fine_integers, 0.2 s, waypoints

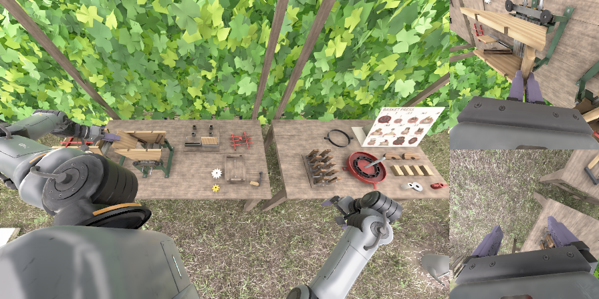R 627 -132 302, 0 0 -100, 0 100 0, 94. L -56 771 292, 61 -8 -79, -69 44 -58, 11. Base. Head 57 60. Camera 196 56 983, 27 42 -87, 84 -54 0
62746,-13210,30216,2,31414,-6,9400,-5625,77069,29170,-13267,22002,-5542,1095,0,0,0,9994,10512

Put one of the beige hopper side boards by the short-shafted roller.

62751,-13196,30220,1,31415,1,9400,-4362,76257,26970,-13279,22007,-5535,0,1,-4,1,9984,10511
